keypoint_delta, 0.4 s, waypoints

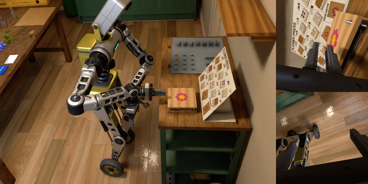R -105 1128 1047, 0 100 0, -25 0 -97, 110. L 76 1143 1258, 99 6 -10, -6 100 1, 16. Base. Camera 1253, -5 67 74, 100 8 0

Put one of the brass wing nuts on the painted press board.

R500500500 L500481500500499501500499501 B500500500
